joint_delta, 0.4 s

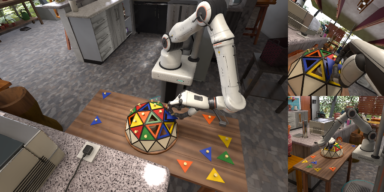R joints -45 43 101 -91 120 116, 504 124 165, 13 -60 -79, 4 -79 61, 1, tips 24 50 154, 26 81 157, 9 64 92, -15 59 82, -31 58 74. Torso joints 541. Base. Camera 1008 185 789, -65 -29 -70, -36 93 -4

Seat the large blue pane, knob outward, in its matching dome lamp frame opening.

R505502506505483506499t500504498i501497498m500500500r500500500l501500500
